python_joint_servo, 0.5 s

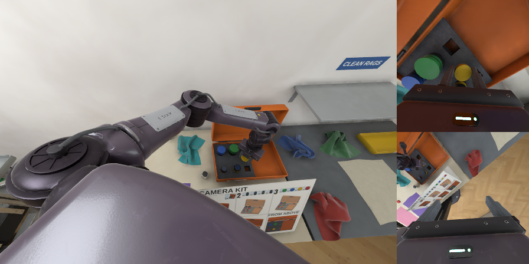R joints 3 146 16 108 -84 58 118, 379 -345 537, 0 0 -100, 0 -100 0, 110. L joints 74 0 -102 55 -71 -7 136, 509 -20 66, -1 0 -100, -17 -99 0, 40. Torso joints 834. Base. Head 32 54. Camera 118 36 735, 49 31 -81, 52 -85 0
right.servo_j([0.050, 2.544, 0.283, 1.880, -1.461, 1.013, 2.067])
right.gripper.move(0.110)
left.servo_j([1.284, -0.003, -1.781, 0.965, -1.243, -0.119, 2.378])
left.gripper.move(0.040)
torso.move(0.834)
base.move(0.000, 0.000, 0.000)
head.move(0.550, 0.949)

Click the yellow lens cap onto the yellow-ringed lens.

left.servo_j([1.248, -0.016, -1.796, 0.921, -1.198, -0.128, 2.348])
left.gripper.move(0.026)
head.move(0.548, 0.948)
